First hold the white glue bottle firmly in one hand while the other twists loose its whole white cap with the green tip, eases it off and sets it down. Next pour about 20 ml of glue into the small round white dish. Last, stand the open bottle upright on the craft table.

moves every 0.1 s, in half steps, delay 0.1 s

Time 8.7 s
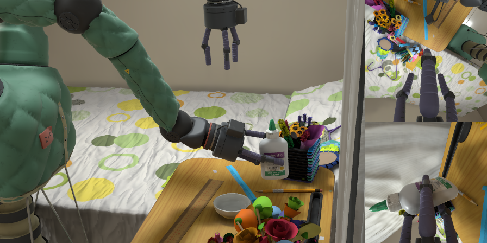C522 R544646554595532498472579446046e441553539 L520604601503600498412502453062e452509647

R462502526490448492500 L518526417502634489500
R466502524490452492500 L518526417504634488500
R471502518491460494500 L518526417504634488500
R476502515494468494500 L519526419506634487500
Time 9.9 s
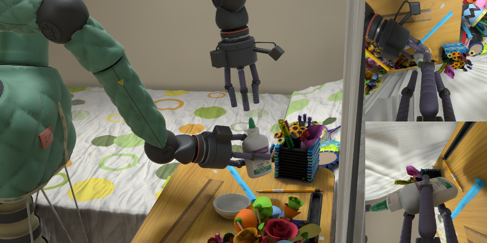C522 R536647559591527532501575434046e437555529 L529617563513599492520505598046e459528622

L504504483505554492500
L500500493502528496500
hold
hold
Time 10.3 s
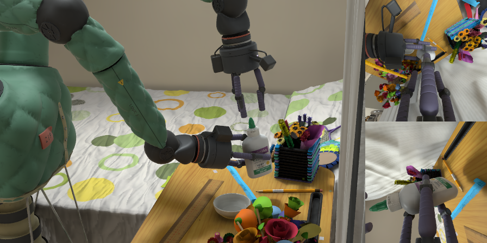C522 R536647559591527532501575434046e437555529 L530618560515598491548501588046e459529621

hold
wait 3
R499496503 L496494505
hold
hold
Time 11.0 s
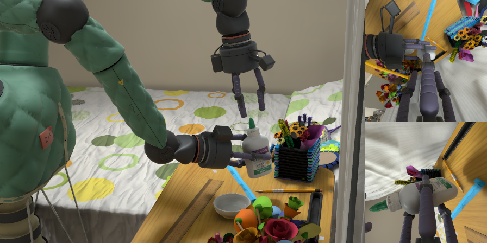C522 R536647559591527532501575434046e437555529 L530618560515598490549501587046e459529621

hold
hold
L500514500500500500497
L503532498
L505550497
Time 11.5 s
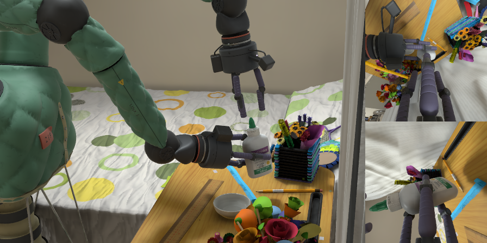C522 R536647560591527532501575434046e437555529 L530620560515598490549501587046e459530621

L507554496
L505552497502500499500
L504544495
L502528496
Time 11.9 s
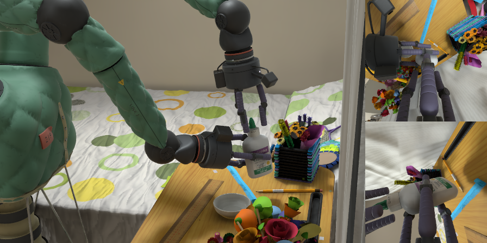C522 R536647559591527532501575434046e437555529 L531629559515599491549501587043e461536619

hold
hold
L498496504499500498460
L498496504499500498460
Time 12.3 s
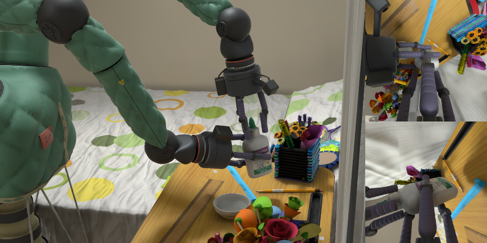C522 R536647560591527532501575434046e437555529 L532631558515599491549500587041e462538618

L498496504500500500464
hold
R499496503
hold
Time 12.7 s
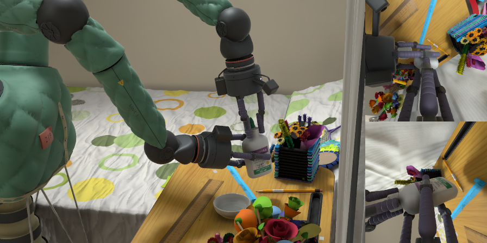C522 R536647560591527532501575434046e437555529 L532631558515598491549500587026e462538618

L497496502498498501500
R499496503500502500500 L497496502497482502500
R501496502500506500500 L497496502493462504500
R503496501502512499500 L496496500490434506500
R503496501502516499500 L496496500487410509500
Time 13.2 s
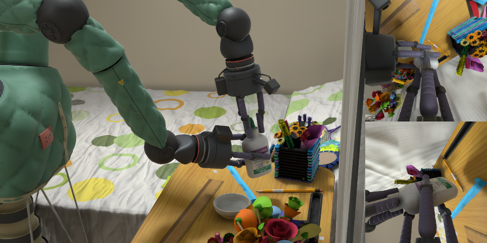C522 R536647560591527532501575434046e437555530 L532631558515598491539502592026e462538618

R503496501502520499500 L496496500483388511500
R503496501502522499500 L496496500479372511500
R503496501503524498500 L497496502477362512500
R501496502503522498500 L494496502477360512500
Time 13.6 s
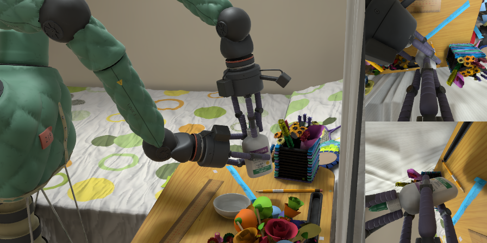C522 R536647559594526522494577436046e438555533 L532631558516598491478512597026e461538618

R501496502503522498500 L495496503478358514500
R500496500503522498500 L496496500476358515500
R502496499503522498500 L496496500476358515500
R503496501503522498500 L497496502475358513500
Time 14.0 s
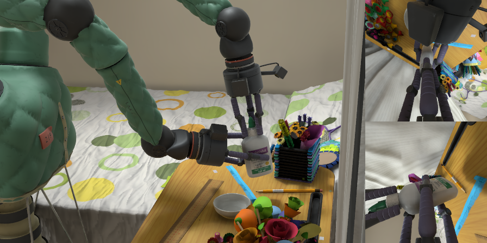C522 R536647559596524511487578439046e439555537 L532631558516598492415518549026e461538618

R503496501503524498500 L497496502475358513500
R502496499503524498500 L496496500475358513500
R502496499503522498500 L496496500476358515500
R502496499503522498500 L496496500476358515500
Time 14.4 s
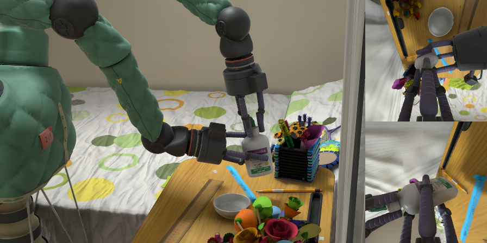C522 R537647559597523499481579442046e441556542 L532631558516598492405513471026e461538618

R500496500503522498500 L496496500476358515500
R500496500503522498500 L494496502475358513500e504504500
R502496499503522498500 L497496502477358512500
R502496499503522498500 L497496502477358512500
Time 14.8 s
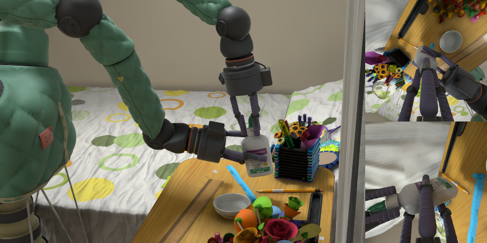C522 R537647559597522487475580446046e442556546 L532631558516598492455499411026e461538618

R502496499504524500500 L496496500475358513500
R502496499503524498500 L496496500475358513500
R502496499503524498500 L496494500475360513500
R500496500504522500500 L496496500478360514500
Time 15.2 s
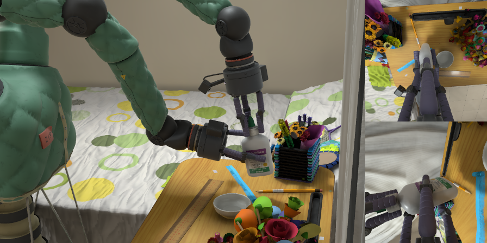C522 R537647558595521477470582451046e443557551 L532630558516598491524488404026e461539618

R499496498504522500500 L496494500478360514500
R499496498503522501500 L496496500478358514500
R501496497502522499500 L496496500477358512500
R502496499502522499500 L495496503477358512500
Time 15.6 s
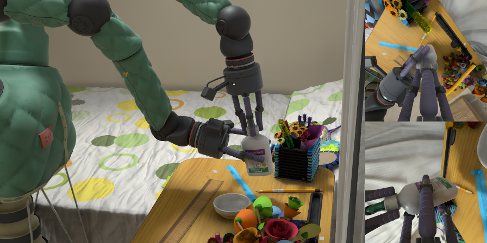C522 R537647558591521464464583458046e445558557 L532630558515598492591483461026e460539618

R500498500503522498500 L495496503477358512500e504504500
R499496498502522499500 L495494503477366512500
R499496498502516499500 L496494500485402510500
hold
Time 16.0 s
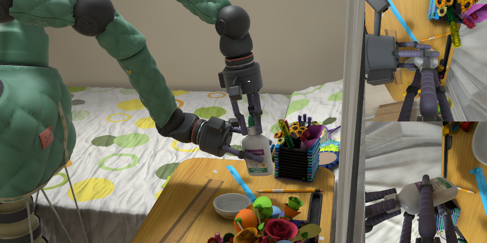C522 R537647558586520454461584464046e446560562 L532630559516598491592489538026e460539618

L497496499497478502500
hold
L497498502
hold
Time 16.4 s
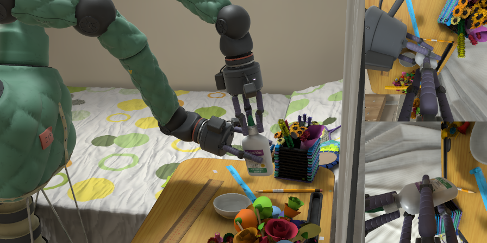C522 R537647557585520451460585465046e446560562 L532630558515598491585491552026e460539618

hold
L497494502
L497490502
L494486502
L494484502
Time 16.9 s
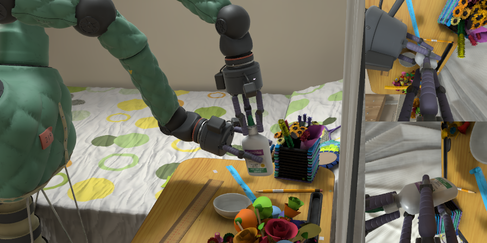C522 R537647558585520451460585465046e446560563 L532629559515598491585492552026e460538619

L494484502
L495486503
L497488502
hold
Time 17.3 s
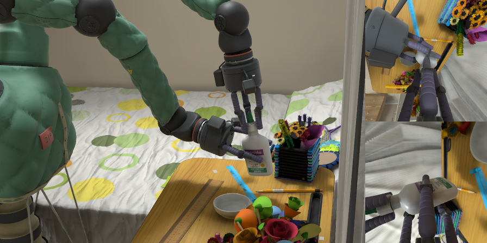C522 R537647558585520451460585465046e446560563 L531628559515598491585492552026e460537619

hold
hold
hold
L497488502
L495482503500506500500
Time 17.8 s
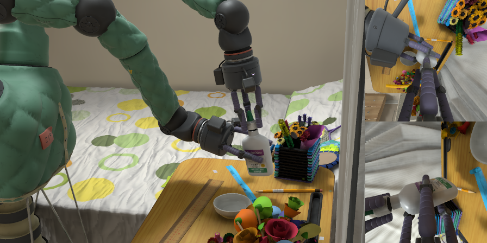C522 R537647557585520451460585465046e446560563 L531627559515598491585492552026e459537619

R490498499510496501500 L495478503505534497500
R479500497520492501500 L494480506510564494500
R467502493534486502500 L493488526513588491500
R457504492544482502500 L492496550515598490500
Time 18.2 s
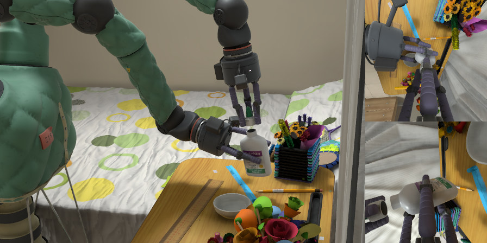C522 R536647557586524455460587469046e445558561 L531624559515598491594488532026e459535619

R453504490549478502500 L488504581516602492500
R452506492550478504500 L488506603516602492500
R458504494544482502500e481468434 L483518615517602494500
R465502494534486502500 L483532615517602496500
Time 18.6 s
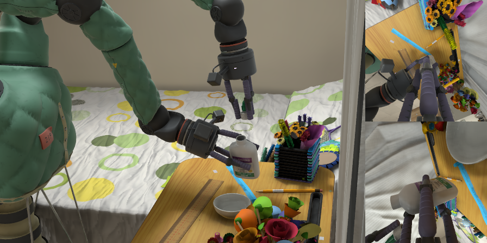C522 R529648556590534473462592489046e441550551 L529625572515598491595483475026e459529628

R479500497 L485554607518604498500
R489498498510496501500 L487574594518604503500
R496498500 L487592577518604505500
L489604564519604507500
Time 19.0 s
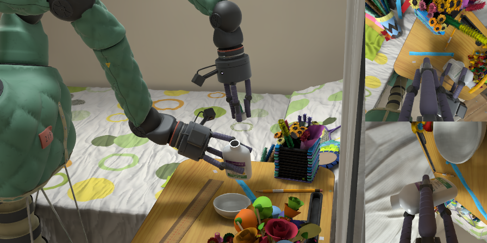C522 R525649555591538482461592498046e439547544 L527635589511599493565487425026e461527638

L488608552517604508500
L491608546513606509500
L495606537510606508500
L502602525507600507500
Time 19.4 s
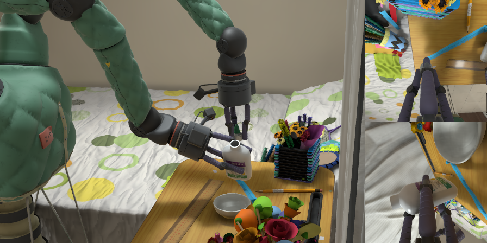C522 R525649555591538482461592499046e439547544 L526653598503600498511497401026e466537640

L503590512505572504500
L507570503
L504544500
hold
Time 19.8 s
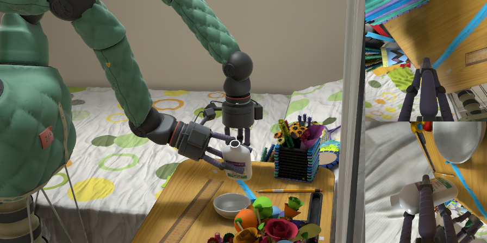C522 R525649555591538482461592499046e439547544 L527669600499600500473500404026e471552638

hold
hold
hold
hold
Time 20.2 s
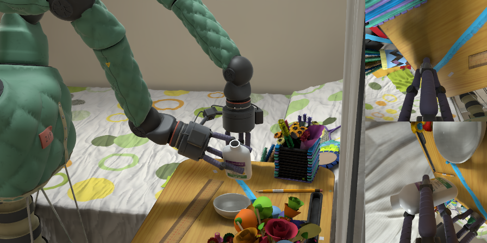C522 R525649555591538482461592499046e439547544 L527670600500600500473500404026e471553638

hold
R499496498 L499496498
hold
hold
